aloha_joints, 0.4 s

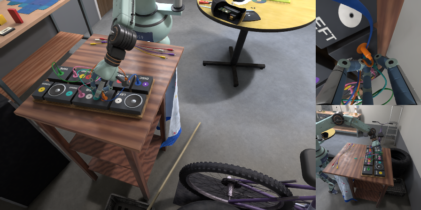R joints -14 49 60 -48 50 85, 722 50 931, 45 -44 -78, 57 -53 63, 0, tips 0 -3 140, 9 2 144, -9 1 144. Torso joints 245. Base. Camera 1146 456 1478, -60 -21 -77, -27 96 -5
[-0.248, 0.859, 1.041, -0.831, 0.866, 1.478, 0.00, 0.000, -0.003, 0.140, 0.009, 0.002, 0.144, -0.009, 0.001, 0.144, 0.245, 0.000, 0.000, 0.000]

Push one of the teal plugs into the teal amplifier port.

[-0.246, 0.874, 1.030, -0.831, 0.863, 1.478, 0.17, 0.000, 0.010, 0.131, -0.021, -0.012, 0.119, 0.021, -0.012, 0.118, 0.245, 0.000, 0.000, 0.000]
